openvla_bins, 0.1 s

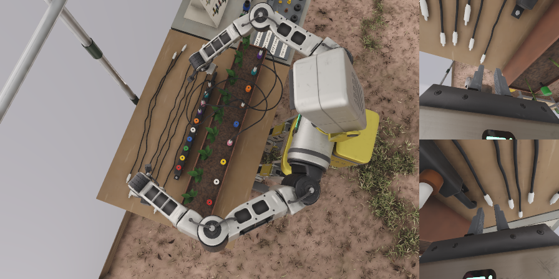R -5 -353 1183, 20 -17 97, -87 -48 10, 24. L -222 239 979, 3 45 89, 98 16 -11, 24. Base. Camera 1135, 0 -20 -98

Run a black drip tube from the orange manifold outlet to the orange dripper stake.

128 128 128 128 128 128 55 124 140 139 120 123 128 55 128 128 128
